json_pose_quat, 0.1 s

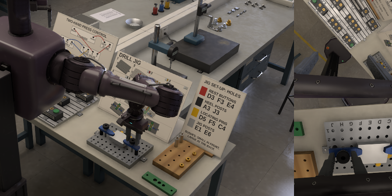R 357 -286 88, 0 0 -100, 6 100 0, 36. L 367 249 453, 0 0 -100, 64 -77 0, 110. Base. Camera -858 -992 1274, 73 39 -57, 52 -85 8
{"right": {"position": [0.357, -0.286, 0.088], "rotation": [0.001, -0.030, -1.000, 0.001], "gripper": 0.036}, "left": {"position": [0.367, 0.249, 0.453], "rotation": [0.000, 0.940, 0.341, 0.000], "gripper": 0.110}, "base": [0.000, 0.000, 0.000]}

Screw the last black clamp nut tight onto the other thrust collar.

{"right": {"rotation": [0.001, 0.196, -0.981, 0.001]}, "left": {"position": [0.367, 0.249, 0.454]}}
